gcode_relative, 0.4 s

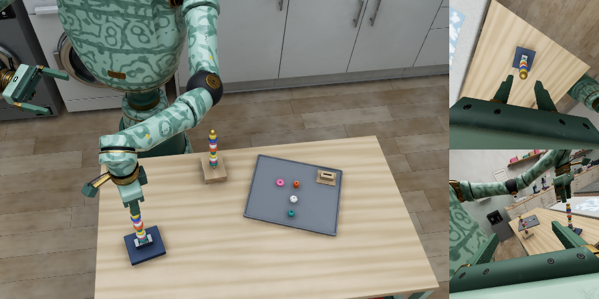R 345 -83 317, 2 100 -7, 99 -3 -14, 110. L 584 219 249, 2 -2 -100, -79 -61 0, 45. Base. Camera 1075 565 1204, -59 -14 -80, -23 97 0

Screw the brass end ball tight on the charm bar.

T2 G91 G1 X-39.0 Y2.1 Z23.0 A-2.8 B-7.9 C11.3 S52.6
